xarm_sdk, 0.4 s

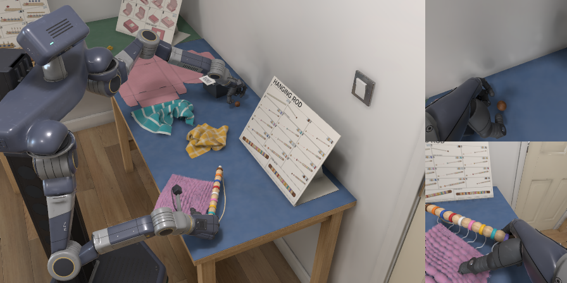R 486 -93 789, 1 59 -81, 100 3 4, 31, tips 60 -13 115, 21 32 98, 5 34 75, -10 37 59, -15 24 69. L 519 619 810, 0 0 -100, -59 -81 0, 26, tips 16 -19 106, 17 -76 107, 6 -43 74, -10 -40 66, -21 -39 60. Base. Camera 642 -1079 1953, -11 77 -63, 99 12 -2
right.set_servo_cartesian([485.6, -92.5, 788.5, 177.2, -35.8, 93.6])
right.set_gripper_position(277)
right.move_thumb(59.8, -13.0, 115.2)
right.move_index(21.4, 32.2, 98.0)
right.move_middle(5.3, 34.4, 74.8)
right.move_ring(-10.3, 37.0, 59.3)
right.move_little(-15.0, 23.9, 69.0)
left.set_servo_cartesian([519.1, 619.3, 809.8, -179.7, -0.2, -36.1])
left.set_gripper_position(228)
left.move_thumb(16.0, -18.8, 106.5)
left.move_index(16.8, -75.7, 107.1)
left.move_middle(6.1, -43.3, 74.4)
left.move_ring(-10.0, -40.0, 66.1)
left.move_little(-21.2, -38.9, 59.7)
base.move(0.0, 0.0, 0.0)

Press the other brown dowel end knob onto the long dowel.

right.set_servo_cartesian([485.6, -92.4, 788.7, 177.2, -35.9, 93.6])
right.set_gripper_position(273)
right.move_thumb(59.6, -13.1, 115.9)
right.move_index(21.0, 31.7, 98.3)
right.move_middle(5.3, 34.3, 74.9)
right.move_ring(-10.8, 40.6, 57.1)
right.move_little(-12.5, 24.2, 68.0)
left.set_servo_cartesian([522.1, 619.7, 782.7, -179.9, -0.1, -36.6])
left.set_gripper_position(233)
left.move_middle(6.1, -43.3, 74.5)
left.move_ring(-10.2, -40.4, 65.6)
left.move_little(-20.9, -38.9, 59.7)
base.move(0.2, 0.1, 0.0)
